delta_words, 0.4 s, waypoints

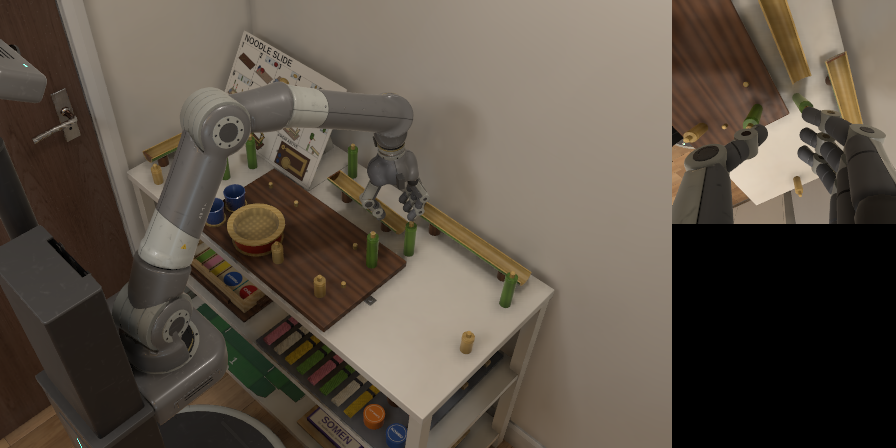R 134 1185 1215, 9 100 2, 96 -9 26, 43, tips 0 -34 176, 30 32 178, 0 32 178, -30 32 178. Base. Camera 1371, 0 71 70, 100 0 0

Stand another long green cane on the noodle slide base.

R right 44 down 27 away 25 ccw 7 close 1t500500500i500500500m500500500r500500500 B500500500
